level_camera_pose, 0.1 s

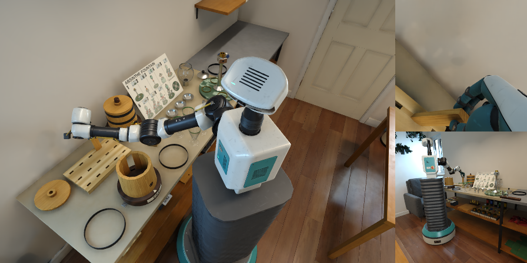R -547 889 795, 20 95 22, -86 6 51, 13, tips 16 33 125, 21 61 126, 4 60 125, -10 40 66, -22 39 60. Base. Camera 1857, 2 74 68, 100 -3 0
R363722449520595522414506551013t500500500i500500500m500500500r500500500l500500500 B500500500

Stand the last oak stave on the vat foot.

R363722449520595522414506551008t500503500i500498500m500498500l500500499
